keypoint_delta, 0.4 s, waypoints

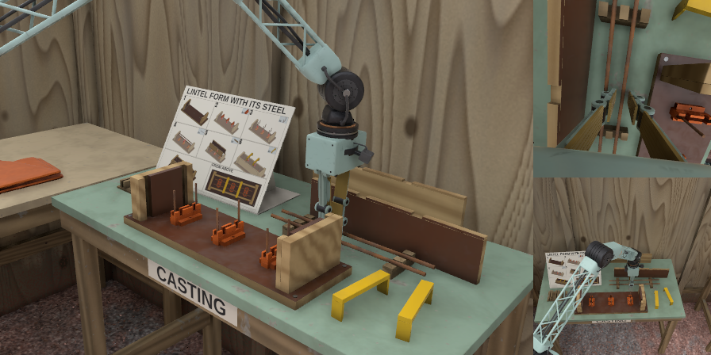R 160 574 1192, 0 100 0, -67 0 -74, 30. Base. Camera 1462, 1 35 94, 100 -2 0

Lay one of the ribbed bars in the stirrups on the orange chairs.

R499499500481501477522501522 B500500500
